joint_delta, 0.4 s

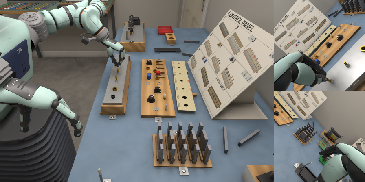R joints 58 140 -26 134 131 -58 52, 397 -331 196, -1 0 -100, 100 0 -1, 81, tips 13 -10 103, 18 89 104, 3 90 105. L joints 95 66 -61 134 102 -113 124, 466 125 88, -1 0 -100, -100 2 1, 0, tips 13 -38 104, 18 -45 105, 4 -42 105. Torso joints 152. Base. Camera 563 -573 457, -2 81 -59, 100 1 -1

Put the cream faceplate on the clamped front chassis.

R499499501500500500500500 L490494505475486511470503t499510502i500490502m499488503 B500500500
